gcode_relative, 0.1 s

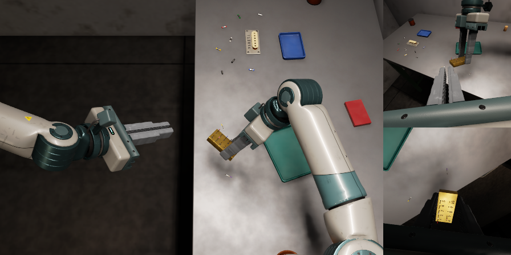R 420 -518 102, 0 48 -88, -69 64 35, 40. L 425 -360 233, 34 -74 -59, -91 -41 -1, 6. Camera 7 -387 1050, 45 -4 -89, -11 -99 -2

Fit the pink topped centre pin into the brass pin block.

T1 G91 G1 X-1.1 Y-23.2 Z-3.6 A-3.5 B-0.1 C-4.6 S29.6
T2 G91 G1 X0.0 Y0.0 Z0.0 A0.0 B0.0 C0.0 S8.1
